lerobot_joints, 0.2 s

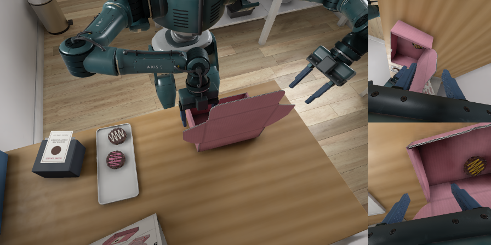R joints 100 34 -96 110 83 -84 78, 466 -104 117, 26 -1 -96, 4 100 0, 90. L joints 96 52 -80 88 116 -79 -40, 523 191 218, 12 -56 -82, 98 22 -1, 55. Torso joints 370. Base. Camera 796 -254 724, -48 14 -87, 29 96 -1
{"right_j1.pos": 99.9, "right_j2.pos": 34.1, "right_j3.pos": -95.6, "right_j4.pos": 109.7, "right_j5.pos": 82.8, "right_j6.pos": -84.0, "right_j7.pos": 78.3, "right_grip.pos": 81, "left_j1.pos": 95.7, "left_j2.pos": 52.3, "left_j3.pos": -79.5, "left_j4.pos": 87.8, "left_j5.pos": 116.1, "left_j6.pos": -78.7, "left_j7.pos": -40.2, "left_grip.pos": 50, "t1.pos": 370.0, "forward.pos": 0.0, "left.pos": 0.0, "turn_left.pos": 0.0}

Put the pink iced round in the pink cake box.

{"right_j1.pos": 99.4, "right_j2.pos": 45.8, "right_j3.pos": -95.6, "right_j4.pos": 115.2, "right_j5.pos": 82.1, "right_j6.pos": -83.8, "right_j7.pos": 72.3, "right_grip.pos": 81, "left_j1.pos": 95.8, "left_j2.pos": 52.2, "left_j3.pos": -79.5, "left_j4.pos": 87.8, "left_j5.pos": 116.0, "left_j6.pos": -78.7, "left_j7.pos": -40.2, "left_grip.pos": 50, "t1.pos": 370.0, "forward.pos": 0.0, "left.pos": 0.1, "turn_left.pos": 0.0}
